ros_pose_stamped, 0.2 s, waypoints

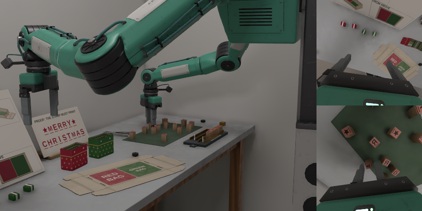R 597 -517 36, 0 0 -100, -82 58 0, 31. L 594 303 234, 0 0 -100, 0 -100 0, 110. Base. Camera -117 1284 486, 35 -92 -19, -94 -35 -1
right_pose: {position: {x: 0.5973, y: -0.5175, z: 0.0363}, orientation: {x: -0.460, y: 0.888, z: 0.000, w: 0.000}}
right_gripper: {position: 0.0306}
left_pose: {position: {x: 0.5935, y: 0.3031, z: 0.2337}, orientation: {x: -1.000, y: 0.000, z: 0.001, w: 0.000}}
left_gripper: {position: 0.1100}
base: {forward: 0.0000, left: 0.0000, turn_left: 0.000}

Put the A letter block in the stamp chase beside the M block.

right_pose: {position: {x: 0.5977, y: -0.5169, z: 0.0306}, orientation: {x: -0.460, y: 0.888, z: 0.000, w: 0.000}}
right_gripper: {position: 0.0000}
left_pose: {position: {x: 0.5933, y: 0.3030, z: 0.2339}, orientation: {x: -1.000, y: 0.000, z: 0.000, w: 0.000}}
